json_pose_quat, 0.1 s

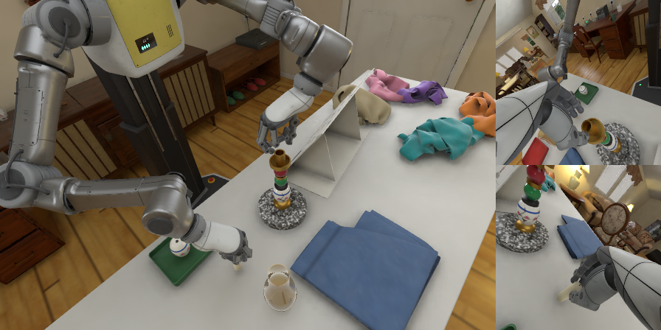R 595 -366 875, 0 0 -100, 92 39 0, 14, tips 16 34 134, 26 63 135, 7 64 135, -11 46 60. L 614 -126 1069, -1 0 -100, 59 81 -1, 37, tips 14 -24 134, 26 -77 135, 6 -77 135, -11 -44 71. Camera 848 -564 1492, -44 56 -70, 85 51 -12
{"right": {"position": [0.595, -0.366, 0.875], "rotation": [0.001, -0.552, -0.834, -0.002], "gripper": 0.014, "thumb": [0.016, 0.034, 0.134], "index": [0.026, 0.063, 0.135], "middle": [0.007, 0.064, 0.135], "ring": [-0.011, 0.046, 0.060]}, "left": {"position": [0.614, -0.126, 1.069], "rotation": [0.003, -0.308, -0.951, 0.002], "gripper": 0.037, "thumb": [0.014, -0.024, 0.134], "index": [0.026, -0.077, 0.135], "middle": [0.006, -0.077, 0.135], "ring": [-0.011, -0.044, 0.071]}}

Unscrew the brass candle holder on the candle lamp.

{"right": {"position": [0.594, -0.366, 0.874], "gripper": 0.000, "thumb": [0.018, 0.044, 0.131], "index": [0.024, 0.058, 0.134], "middle": [0.007, 0.061, 0.134]}, "left": {"position": [0.613, -0.126, 1.060], "middle": [0.006, -0.078, 0.135], "ring": [-0.011, -0.044, 0.072]}}
